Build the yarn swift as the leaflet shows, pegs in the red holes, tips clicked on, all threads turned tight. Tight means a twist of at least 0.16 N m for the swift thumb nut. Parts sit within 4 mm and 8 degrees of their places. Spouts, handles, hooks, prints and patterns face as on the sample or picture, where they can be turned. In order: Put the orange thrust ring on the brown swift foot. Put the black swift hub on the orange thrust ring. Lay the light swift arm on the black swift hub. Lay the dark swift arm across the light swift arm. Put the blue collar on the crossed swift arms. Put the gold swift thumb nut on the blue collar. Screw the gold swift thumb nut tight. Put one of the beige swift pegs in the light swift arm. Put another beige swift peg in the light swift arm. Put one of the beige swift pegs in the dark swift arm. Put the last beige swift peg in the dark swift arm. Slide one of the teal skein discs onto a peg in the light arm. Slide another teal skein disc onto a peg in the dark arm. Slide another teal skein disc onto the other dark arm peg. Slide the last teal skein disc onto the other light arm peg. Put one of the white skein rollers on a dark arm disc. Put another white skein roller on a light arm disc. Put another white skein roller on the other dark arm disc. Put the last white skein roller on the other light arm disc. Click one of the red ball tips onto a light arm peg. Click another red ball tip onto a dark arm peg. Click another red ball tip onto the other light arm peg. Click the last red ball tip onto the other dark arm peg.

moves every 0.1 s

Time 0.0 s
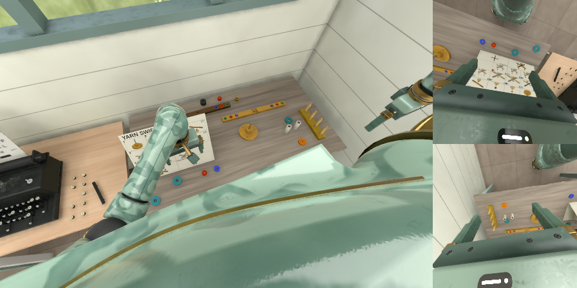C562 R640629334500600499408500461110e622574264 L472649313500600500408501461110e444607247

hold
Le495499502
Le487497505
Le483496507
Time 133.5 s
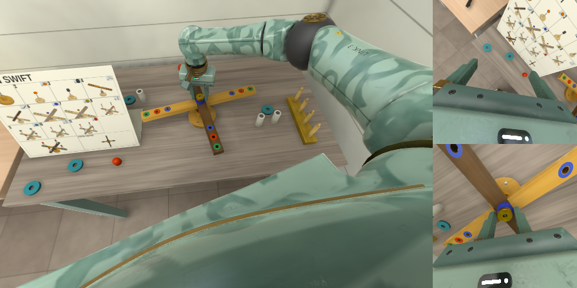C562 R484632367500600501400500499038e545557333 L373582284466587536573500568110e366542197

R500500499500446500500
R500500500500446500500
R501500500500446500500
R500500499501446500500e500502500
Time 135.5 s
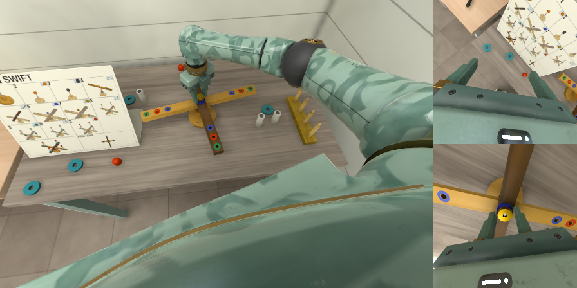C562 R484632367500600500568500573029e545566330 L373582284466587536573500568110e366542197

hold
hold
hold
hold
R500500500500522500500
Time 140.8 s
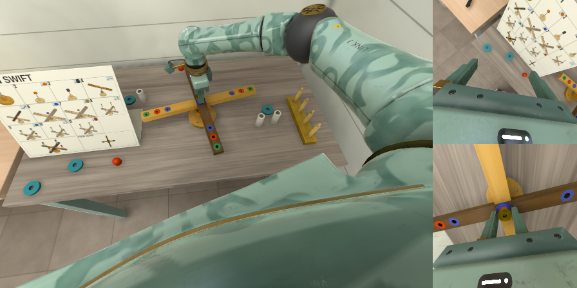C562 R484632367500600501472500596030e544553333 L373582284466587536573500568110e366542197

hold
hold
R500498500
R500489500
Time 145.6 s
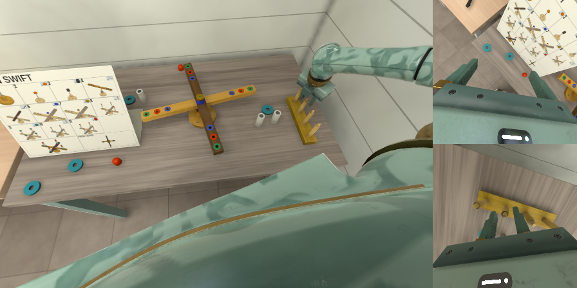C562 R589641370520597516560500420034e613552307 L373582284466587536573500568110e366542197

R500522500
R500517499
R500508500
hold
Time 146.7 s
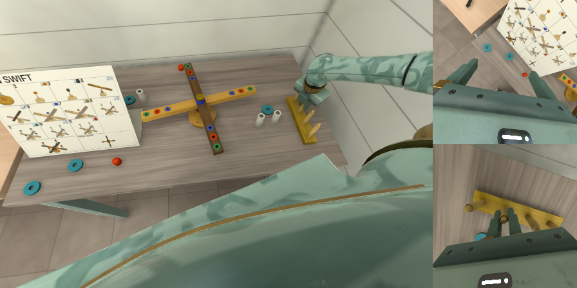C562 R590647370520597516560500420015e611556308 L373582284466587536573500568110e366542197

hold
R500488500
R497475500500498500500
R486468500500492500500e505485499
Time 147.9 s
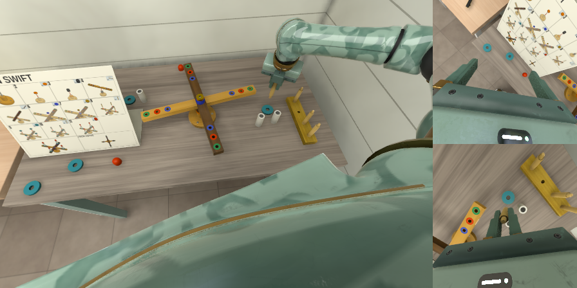C562 R550622372509597524593500463015e603552317 L373582284466587536573500568110e366542197

R450487502500482500500
R451488502500482500500
R453490502500483500500
R462495501500487500500
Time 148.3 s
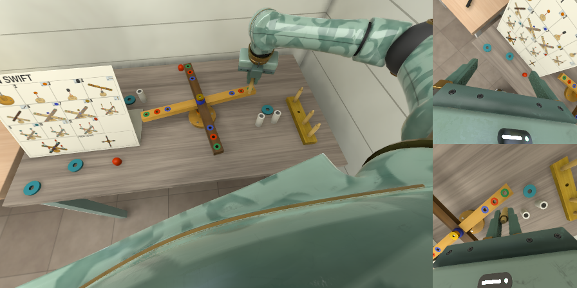C562 R529617373504597526599500488015e592554324 L373582284466587536573500568110e366542197

R474501501501490500500e484501508
R486502500501494501500
hold
hold
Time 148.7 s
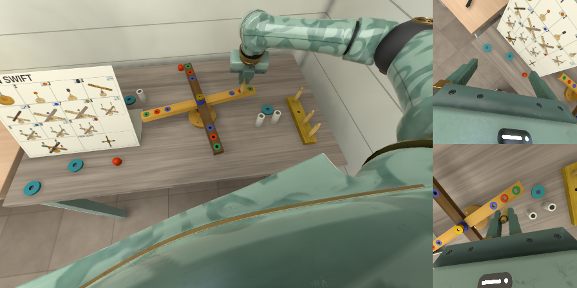C562 R524618373501596527600500495015e587555326 L373582285466587536573500568110e366542197

hold
R501501510
R501503518
R500505517
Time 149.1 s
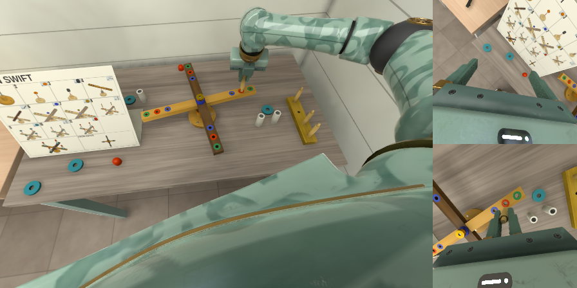C562 R524619378501597526600500495015e586555327 L373582284466587536573500568110e366542197

R501508512500500500500
R501509506
R501508501
R502508500500500502500
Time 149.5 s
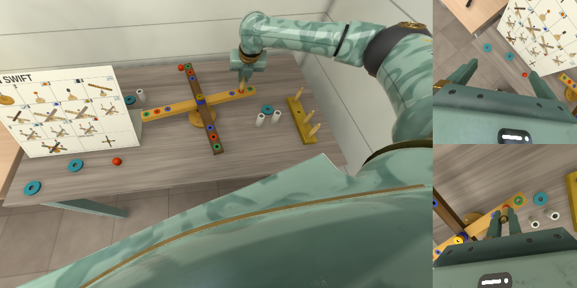C562 R524623380501597526600500495015e584557327 L373582284466587536573500568110e366542197

R503508500499500504500
R503507501498500505500
R503507501498500505500
hold
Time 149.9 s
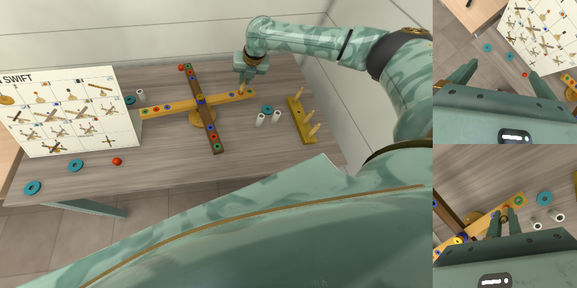C562 R525626381494597524600508495015e586558326 L373582285466587536573500568110e366542197

hold
hold
R500504500
R500507499
R500509499
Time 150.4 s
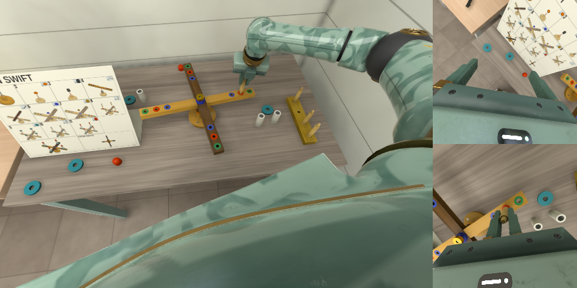C562 R525627381494597524600508495015e586559326 L373582285466587536573500568110e366542197

R500510499
R500511499499500500500
R500511499
R500511499
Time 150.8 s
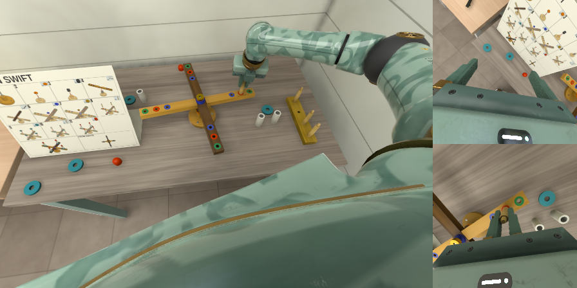C562 R525630381493597524599508495015e586560326 L373582285466587536573500568110e366542197

R500510499
R500510499
hold
R500510499
hold
R500509499
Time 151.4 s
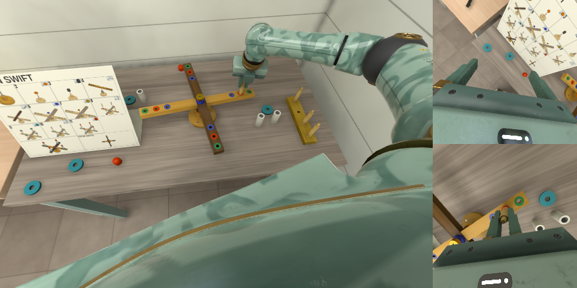C562 R525630381493597524600508495015e585561326 L373582285466587536573500568110e366542198

R501504499
R501498499
R500495499500500497500
R498493499501500495500
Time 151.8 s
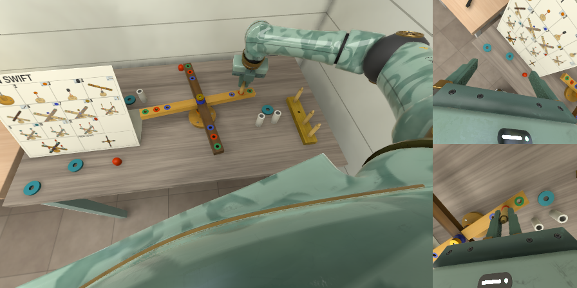C562 R525628380496597524600506495015e585560325 L373582284466587536573500568110e366542197

R498492499502500494500
R498493499502500495500
hold
R500499500501500499517
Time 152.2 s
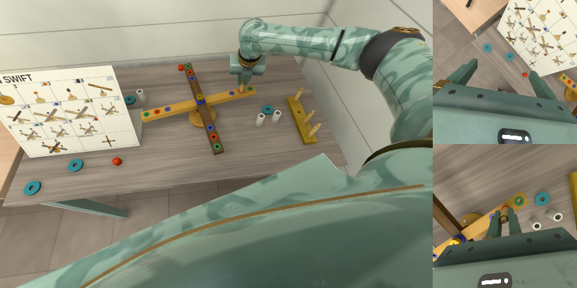C562 R524626380501597526600500495015e583559327 L373582285466587536573500568110e366542197

hold
R500499499500500500500
hold
R500498500
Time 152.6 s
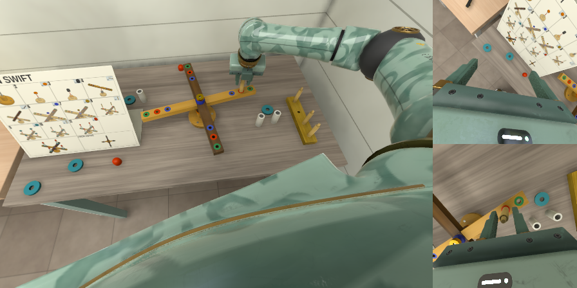C562 R524626380502597526600500495032e583559327 L373582285466587536573500568110e366542197

R500488500
R501475500
R502463500500501500500
R507458500500502500503
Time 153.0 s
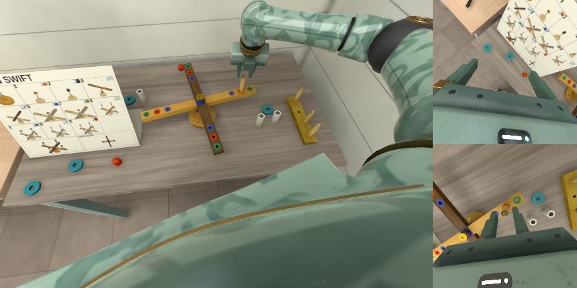C562 R525614380502596526600500494032e585555327 L373582284466587536573500568110e366542197

R523466501500504500500
R539480503499506500500
R549496504499507500500
R552507504500508500500
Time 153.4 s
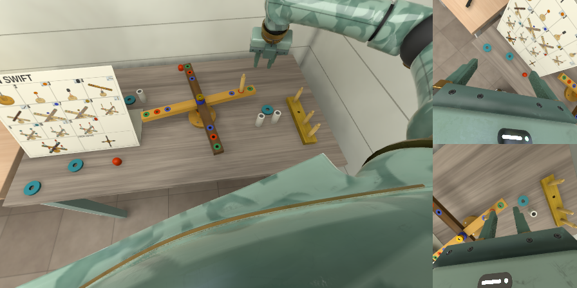C562 R542608382504597525599500485035e595549323 L373582285466587536573500568110e366542197

R550514503500508500500
R550518503500507500500
R549520504500507500500
R549520504500507499500
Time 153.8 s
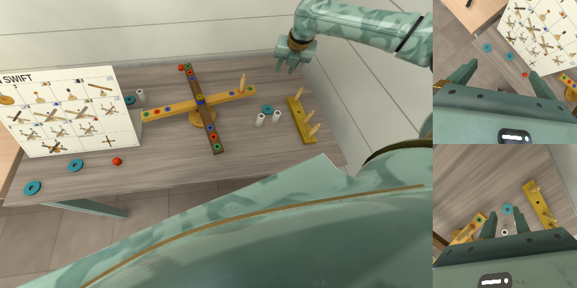C562 R563616383506597525597500474035e605550316 L373582285466587536573500568110e366542197

R548521503500507499500
R546522503500507500500
R544524503500507500500
R539525503501506500500
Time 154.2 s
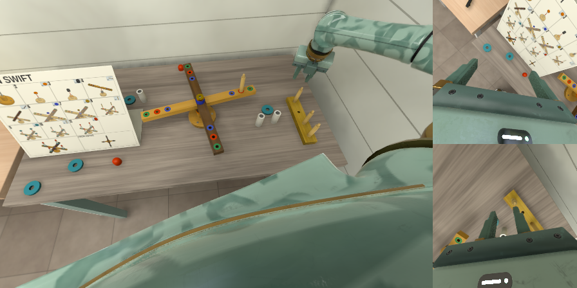C562 R582626385509597524593500464035e610551311 L373582285466587536573500568110e366542197

R527525502501505500500
R515522501e498503502
R505513500
hold
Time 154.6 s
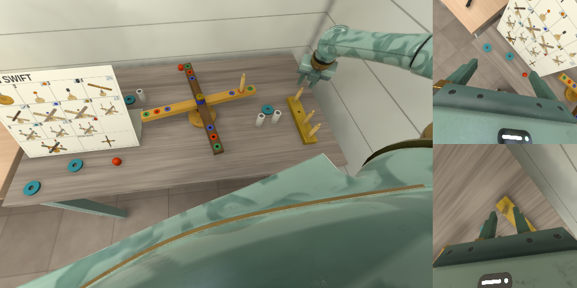C562 R588633385510597524592500461035e610552310 L373582284466587536573500568110e366542197

R500500499
hold
hold
hold
R498507499500501500500
